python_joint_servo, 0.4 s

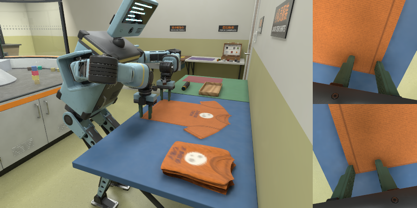R joints 137 40 -111 133 -90 74 2, 369 -147 14, 0 0 -100, 100 -1 0, 39. L joints 125 43 -98 132 86 -84 -2, 378 152 14, 0 0 -100, -100 1 0, 39. Torso joints 319. Base. Camera 762 -1008 439, -34 87 -35, 93 36 0
right.servo_j([2.388, 0.694, -1.938, 2.325, -1.578, 1.290, 0.037])
right.gripper.move(0.039)
left.servo_j([2.173, 0.748, -1.707, 2.298, 1.508, -1.471, -0.028])
left.gripper.move(0.039)
torso.move(0.319)
base.move(0.000, 0.000, 0.000)

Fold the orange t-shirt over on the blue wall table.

right.servo_j([2.382, 0.692, -1.942, 2.323, -1.586, 1.286, 0.039])
right.gripper.move(0.032)
left.servo_j([2.168, 0.751, -1.711, 2.297, 1.500, -1.468, -0.031])
left.gripper.move(0.033)
